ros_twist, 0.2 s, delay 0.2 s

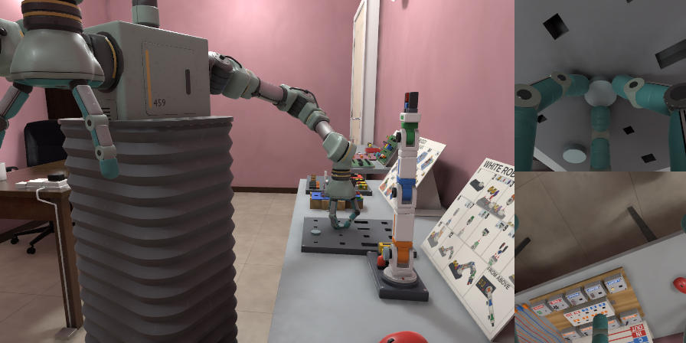R 329 -380 349, 0 0 -100, 49 87 0, 142, tips 0 -82 147, 71 41 147, -71 41 147. L 362 445 31, 0 0 -100, 91 42 0, 24, tips 0 21 145, 17 -10 145, -17 -9 145. Base. Camera 763 -602 413, -56 81 -18, 82 57 -2

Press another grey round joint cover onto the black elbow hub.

right_twist: {linear: {x: 0.000, y: 0.000, z: 0.000}, angular: {x: 0.00, y: 0.00, z: 0.00}}
right_gripper: {position: 0.142}
right_thumb: {thumb_x: 0.000, thumb_y: 0.000, thumb_z: 0.000}
right_index: {index_x: 0.000, index_y: 0.000, index_z: 0.000}
right_middle: {middle_x: 0.000, middle_y: 0.000, middle_z: 0.000}
left_twist: {linear: {x: 0.002, y: 0.000, z: 0.054}, angular: {x: 0.00, y: 0.00, z: 0.00}}
left_gripper: {position: 0.009}
left_thumb: {thumb_x: 0.000, thumb_y: 0.000, thumb_z: 0.000}
left_index: {index_x: 0.000, index_y: 0.000, index_z: 0.000}
left_middle: {middle_x: 0.000, middle_y: 0.000, middle_z: 0.000}
cmd_vel: {linear: {x: 0.000, y: 0.000}, angular: {z: 0.00}}
